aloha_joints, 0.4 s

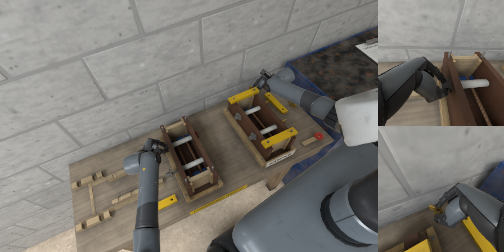R joints 22 43 -22 55 45 -34 65, 653 -500 58, 31 44 -84, 61 -77 -18, 7, tips 17 29 123, 25 60 125, 6 44 64, -13 42 57. L joints 16 27 -28 86 47 -45 38, 604 105 86, -9 -63 -77, -99 -2 14, 6, tips 16 -28 123, 24 -57 125, 6 -45 64, -14 -43 56. Torso joints 824. Base. Camera 99 185 931, 52 -23 -82, -53 -84 -10
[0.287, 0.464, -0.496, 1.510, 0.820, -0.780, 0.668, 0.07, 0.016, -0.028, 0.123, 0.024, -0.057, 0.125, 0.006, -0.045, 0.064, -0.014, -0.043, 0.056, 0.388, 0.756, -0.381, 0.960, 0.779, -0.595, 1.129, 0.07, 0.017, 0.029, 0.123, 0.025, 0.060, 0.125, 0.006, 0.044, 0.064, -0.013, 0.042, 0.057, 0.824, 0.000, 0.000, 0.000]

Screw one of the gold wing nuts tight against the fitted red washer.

[0.287, 0.464, -0.497, 1.508, 0.822, -0.779, 0.665, 0.00, 0.019, -0.044, 0.119, 0.023, -0.043, 0.119, 0.006, -0.045, 0.064, -0.013, -0.042, 0.057, 0.391, 0.910, -0.274, 1.182, 1.041, -0.909, 1.173, 0.00, 0.019, 0.045, 0.118, 0.024, 0.044, 0.118, 0.006, 0.045, 0.063, -0.013, 0.042, 0.057, 0.824, 0.000, 0.000, 0.000]
